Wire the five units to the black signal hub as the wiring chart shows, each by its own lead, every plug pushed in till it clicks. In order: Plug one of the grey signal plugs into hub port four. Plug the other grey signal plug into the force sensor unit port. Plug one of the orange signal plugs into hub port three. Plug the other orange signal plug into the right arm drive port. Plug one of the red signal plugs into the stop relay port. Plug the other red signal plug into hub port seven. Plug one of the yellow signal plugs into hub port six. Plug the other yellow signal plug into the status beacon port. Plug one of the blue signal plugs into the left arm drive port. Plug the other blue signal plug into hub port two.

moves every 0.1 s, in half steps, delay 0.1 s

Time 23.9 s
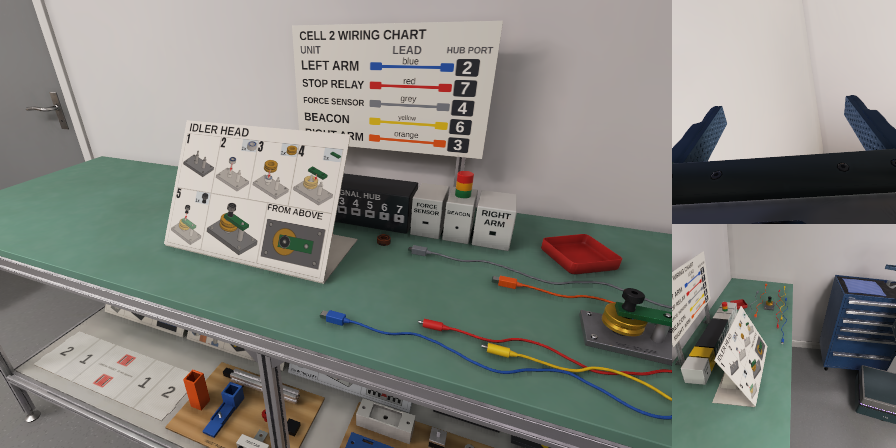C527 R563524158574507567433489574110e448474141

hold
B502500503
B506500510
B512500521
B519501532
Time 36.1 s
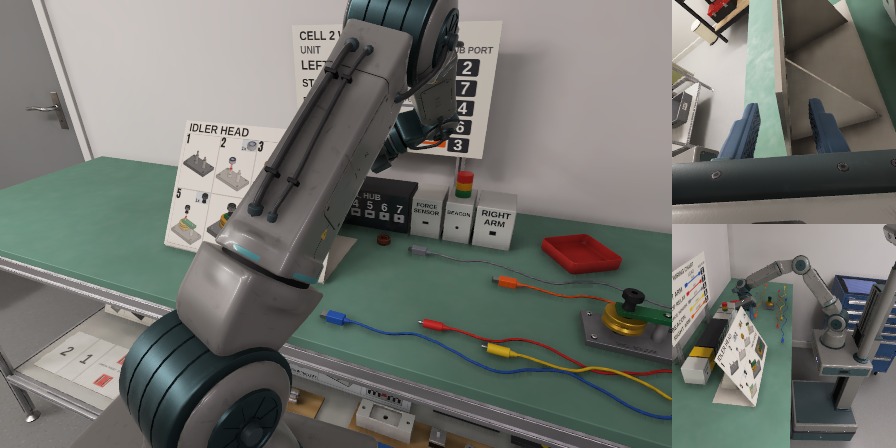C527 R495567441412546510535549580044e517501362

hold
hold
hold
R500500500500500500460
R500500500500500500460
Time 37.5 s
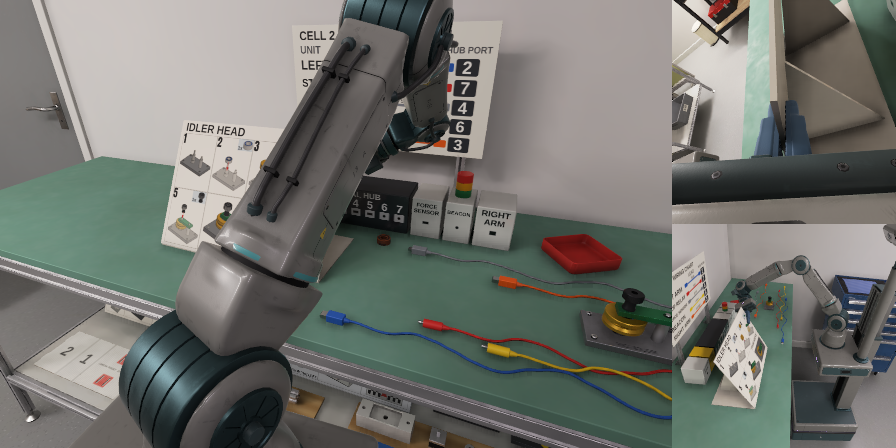C527 R491568443412546510535549580003e516501363

R429498527
R416498532
R410500533
R409500536
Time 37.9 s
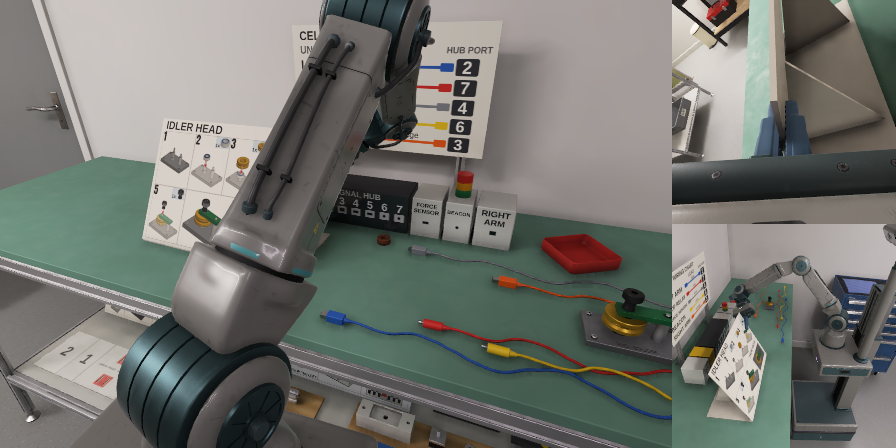C527 R476567449412546510535549580003e511500366

R409500536
R408498534
R408498534
R406498535
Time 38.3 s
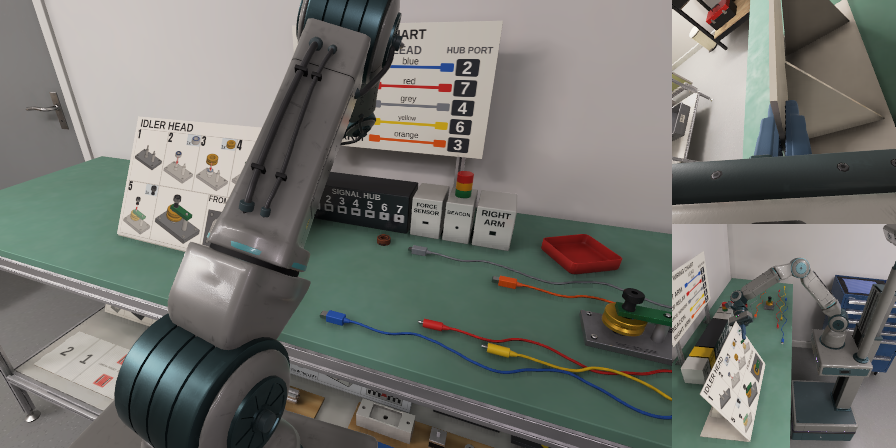C527 R457567456412546510535549580003e504501371

R407500537
R409500536e457512531
R408498534e455514531
R406498535e455518531
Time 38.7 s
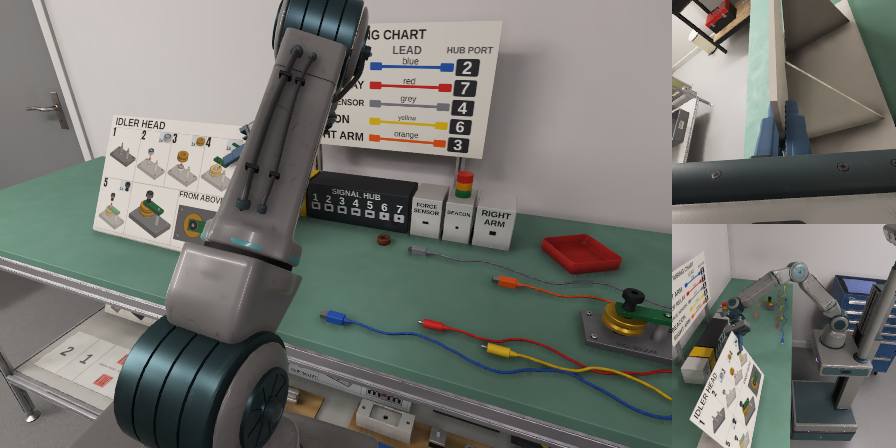C527 R437567464412546510535549580003e497503377

R406498535503500501500e455522531
R411498535
R412498533
R423498529
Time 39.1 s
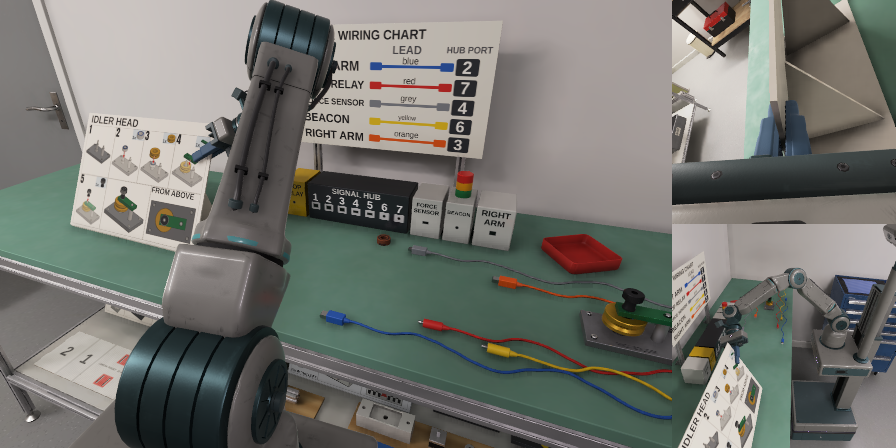C527 R418567471412547510535549580003e487507384

R437498525
R453496517
R468498512
R484498507
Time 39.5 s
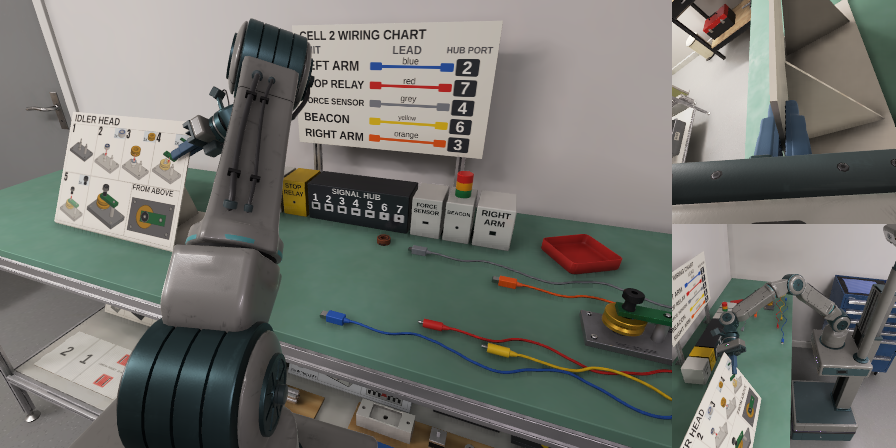C527 R406567476412547510535549580003e479512389

R492498502
hold
hold
hold
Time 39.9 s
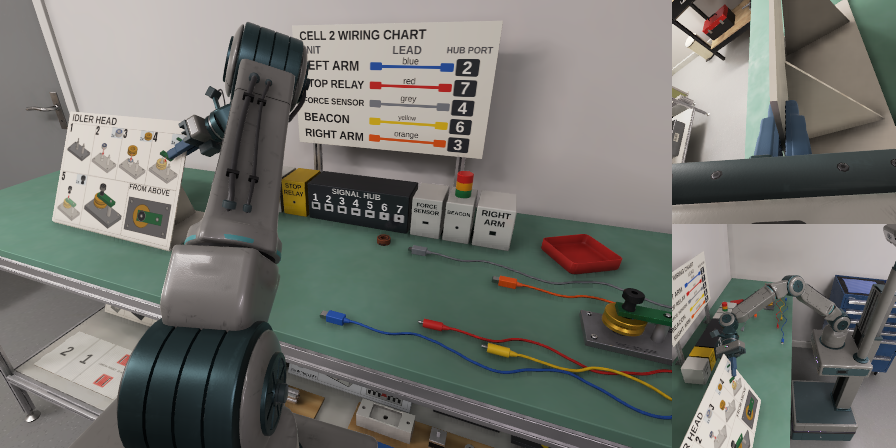C527 R404567476412547510535548580003e478513389

R502498499501500502526
hold
hold
hold
